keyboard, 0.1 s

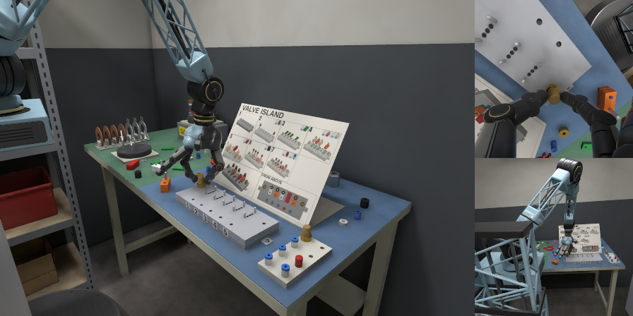R -116 378 850, -9 100 1, -99 -9 10, 20, tips 0 -22 176, 30 125 156, 0 21 178, -30 124 157. Base. Camera 443, 0 35 94, 100 0 0

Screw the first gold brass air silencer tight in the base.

> x4 thumb 0 -4 0
